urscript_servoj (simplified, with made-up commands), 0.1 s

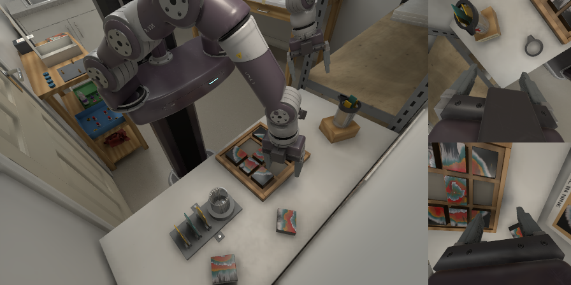R joints -27 53 -2 95 0 27 97, 492 30 86, 12 6 -99, 93 34 13, 71. L joints 34 -6 39 121 -128 -11 42, 344 340 176, 34 5 -94, -75 -58 -31, 94. Torso joints 741. Base. Camera 652 -283 611, -54 34 -77, 64 76 -12
right: servoj([-0.4697, 0.9249, -0.0338, 1.6537, -0.0010, 0.4629, 1.6914])
right: rq_move(62)
left: servoj([0.5941, -0.0978, 0.6779, 2.1166, -2.2396, -0.1925, 0.7398])
left: rq_move(0)
set_torso([0.741])
set_base([0.000, 0.000, 0.0000])

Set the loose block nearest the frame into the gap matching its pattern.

right: servoj([-0.4549, 1.0223, -0.0636, 1.4995, -0.4334, 0.6190, 1.8565])
